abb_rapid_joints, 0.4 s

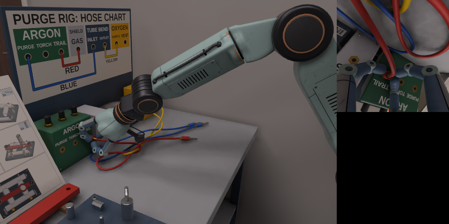R joints -14 15 95 -41 14 -47, 660 130 56, 73 6 -68, -9 100 -1, 16, tips 0 -23 132, 10 6 131, -9 9 130. Torso joints 82. Base. Camera 142 628 419, 44 -82 -36, -88 -48 2
MoveAbsJ [-14.2,14.6,95.2,-40.6,13.6,-46.9], vmax, fine, tool0;
g_MoveTo 15.8;
Set_thumb [0.0,-22.9,132.5];
Set_index [10.0,6.4,130.9];
Set_middle [-9.1,9.2,130.5];
Set_torso [82.5];
Set_base [0.0,0.0,0.0];

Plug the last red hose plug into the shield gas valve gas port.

MoveAbsJ [-14.7,12.6,94.7,-31.9,18.2,-55.3], vmax, fine, tool0;
g_MoveTo 37.2;
Set_thumb [0.0,-27.0,132.4];
Set_index [22.6,12.9,132.1];
Set_middle [-23.1,12.9,132.5];
Set_base [-0.1,0.0,0.0];
